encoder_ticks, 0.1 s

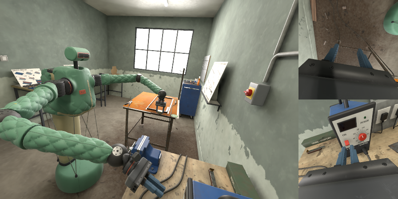R joints 90 61 -98 76 -153 25 -110, 1060 -642 285, 94 -15 -31, -16 -99 0, 12. L joints 97 47 -104 90 95 -80 -49, 869 305 174, 0 0 -100, -100 1 0, 58. Torso joints 660. Base. Camera 1072 -976 736, -24 92 -32, 95 29 9
3071,2743,937,2910,311,2335,792,12,3152,2578,859,3069,3124,1136,1495,58,660,0,0,2048

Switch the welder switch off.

3084,2793,944,2994,311,2374,788,41,3150,2576,859,3066,3125,1137,1494,58,660,0,0,2048
